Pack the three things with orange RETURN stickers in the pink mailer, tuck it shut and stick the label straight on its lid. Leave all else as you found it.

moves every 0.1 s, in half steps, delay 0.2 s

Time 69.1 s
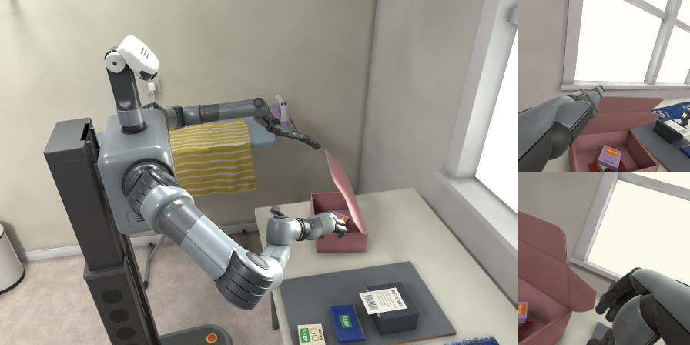C533 R542716485534584542589457514030t517522624i525568625m506569625r485569621e486652381 L522694578509567426402517504028t558397574i533358597m506347601r478356597e406663604

R499536584508506523500t501508498i500496499m500497499r500499500e537538565 L492500456527508463500
R508532591508504521500t499497501i500504501m500501500e538534575 L496504455526506461500i500501500
R510530592507504519500e531534580 L498506454526506461500
R509530590507506519500e523536581 L497506452527508463500
R509530588506506517500e519532582 L497506450527508463500
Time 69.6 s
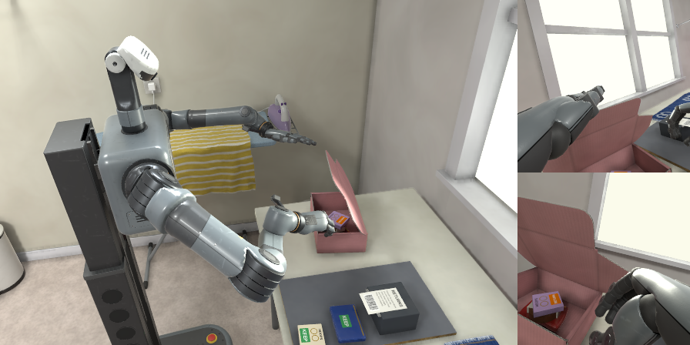C533 R537725503516586548598479506019t517530622i525564624m506566624r486567621e492661394 L519693567530577444414548520028t558397574i533357597m506347601r478356597e396666602

R509532588506504517500e516528584 L497508452527506463500
R509532582508504516500e508524580 L498508454526506461500
R508532574507504514500e501524574 L496508455526508461500
R504534552503504509500e495522557 L496506455527508463500
R502536529501502504500e492520537 L498508454527506463500
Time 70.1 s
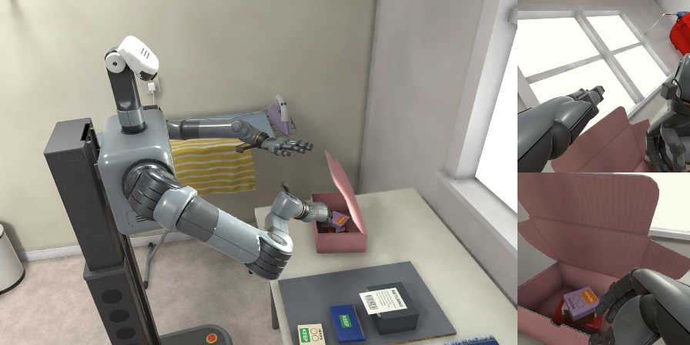C533 R539734527504585553600495500024t517527623i525567625m506567624r486567621e497669417 L519695555555574461437567540028t558397574i533358596m506347601r478356597e391674597

R502534512 L499508456526506465500
R500532506 L498508465521506471500
R500530506 L499504473515504477500
R500526506 L499502481511502483500
R501516502 L499502492
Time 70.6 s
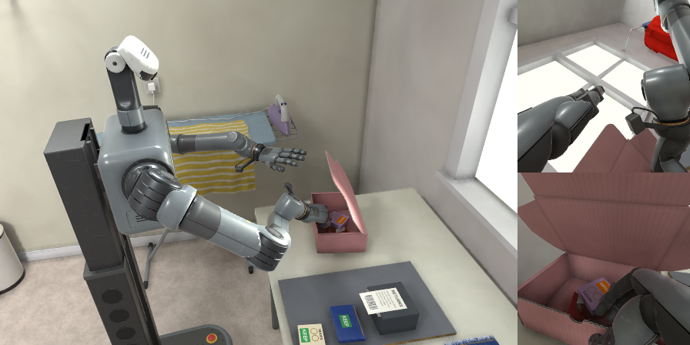C533 R540743535501584554600500499024t517527623i525567625m506567624r486567621e495675427 L520697544575561473463571560028t558397574i533358596m506347601r478356597e389684588

hold
hold
R500500500
Rt500502500i500498500m500499500r500498500 L500500500
Rt500505500i500495500m500496500r500495500
hold
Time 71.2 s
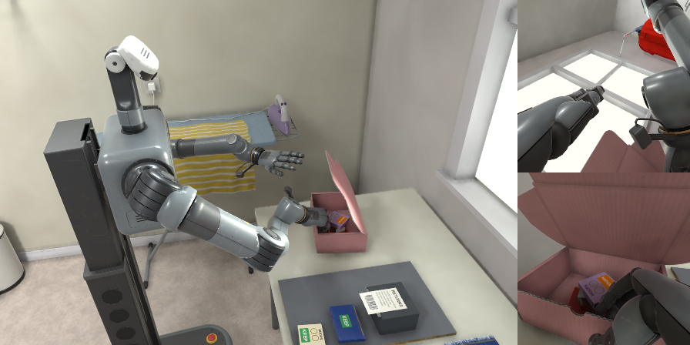C533 R540747536501584554600500499024t517527623i525567625m506567624r486567621e493677429 L520697541579556476469571564028t558397574i533358596m506347601r478356597e388687585

Rt500504500i499495500m500496500r500495500
Rt500504500i499495500m500496500r500495500
Ri499495500m500496500r500495500
Rt500504500i499494499m500496500r500495500
Rt500504500i499494499m500496500r500495500
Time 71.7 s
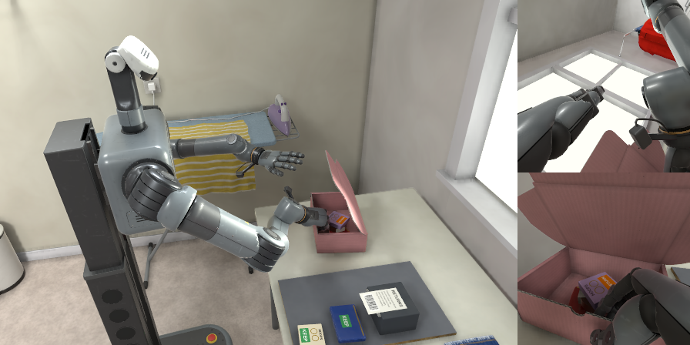C533 R540747536501584554600500499011t517533623i525560625m506561624r486560621e493677429 L520697541579556475469571564028t558397574i533358596m506347601r478356597e388687585

Rt500504500i500495500m500496500r500495500
Rt500504500i500498500m500496500r500495500
Rt500504500i500502500m500496500
Rt500499500m500496500r500499499
Rt501504499i500496499m500500499r500498499
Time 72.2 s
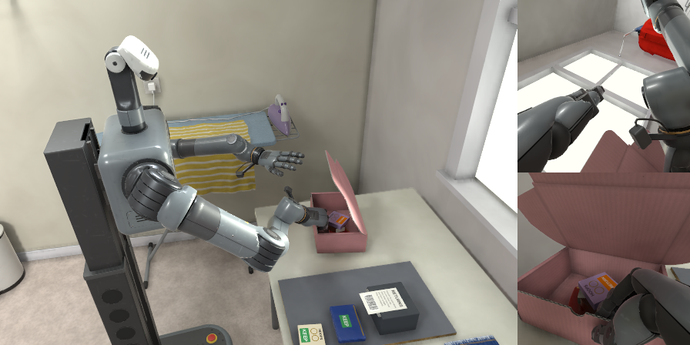C533 R540747536501584554600500499001t517537624i524554625m506555624r487554622e493677429 L520697541579556475469571564028t558397574i533358596m506347601r478356597e388687585

Rt501510496i499492498m500499499r500497499
Rt502517494i499489497m500498498r500498499
Rr500497499
Rm500497499
hold
hold
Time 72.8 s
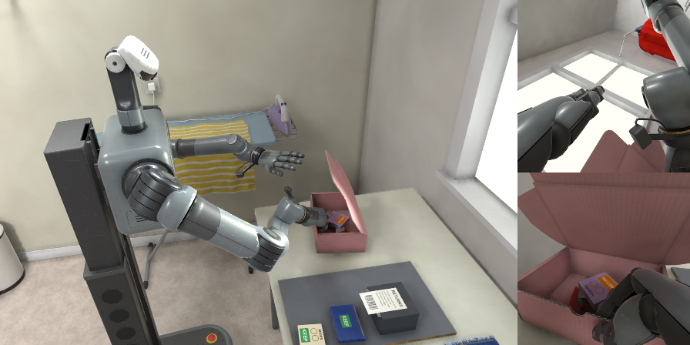C533 R540747536501584554600499499000t517538623i524553625m506554624r487553621e493677429 L520697541579556475469571564028t558397574i533358596m506347601r478356597e388687585

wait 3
R498500501
R487500498500498500500
R469500496501496502500
R457500494500494500500e499500481
R451500494500492500500e499500481
R451500494500492500500e498502482
R452502496500492500500
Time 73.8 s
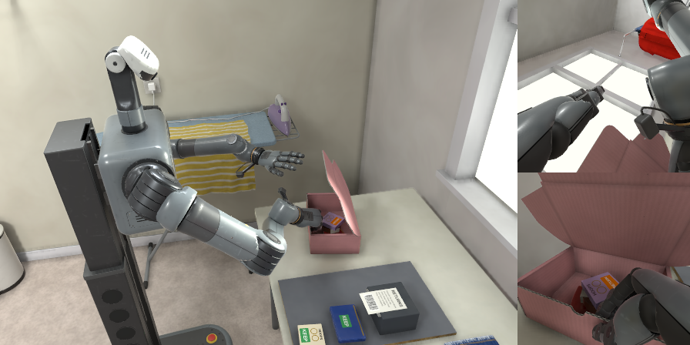C533 R533747535499584554600499502000t517539623i524553625m506554624r487552621e493677426 L520697541579556475469571564028t558397574i533358596m506347601r478356597e388687585

R454502496500492500500
R451502494498492501500i499490496m500498499
R449502495498492501500
R449502495500492500500e497500486
R456502495500492500500
